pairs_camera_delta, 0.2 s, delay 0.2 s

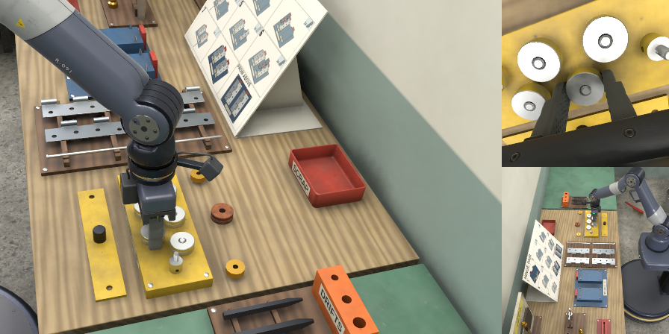R -152 100 933, -10 77 63, 29 63 -72, 37. Base. Camera 719, 10 -77 -64

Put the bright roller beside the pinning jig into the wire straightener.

position x=+0 y=+0 z=+0 rotation rx=+0.0 ry=-0.1 rz=+0.1 grip=+12 | base forward=+0 left=+0 turn_left=+0.0
